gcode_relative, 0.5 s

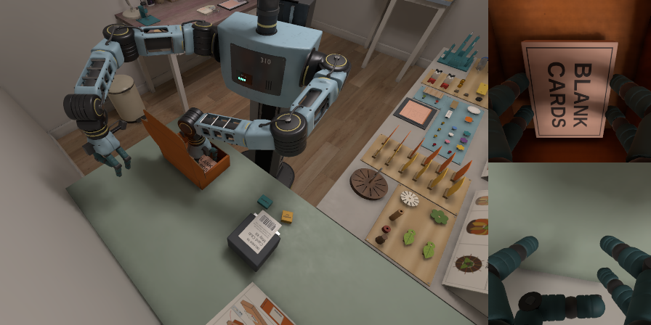R 578 -283 140, 14 0 -99, -1 100 0, 58, tips 19 -37 131, 19 37 131, -19 37 131, -19 20 93. L 378 -91 30, 0 0 -100, -97 24 1, 74, tips 18 45 131, 19 -45 131, -19 -45 131, -19 45 131. Base. Camera 765 291 752, -52 -27 -81, -47 88 0

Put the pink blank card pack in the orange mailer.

T2 G91 G1 X0.4 Y-0.4 Z-5.3 A0.0 B0.0 C0.0 S76.2
T2 M100 (thumb) 0.0 12.5 0.0
T2 M100 (index) 0.0 -18.8 0.2
T2 M100 (middle) 0.0 -17.7 0.1
T2 M100 (ring) 0.0 18.0 0.1
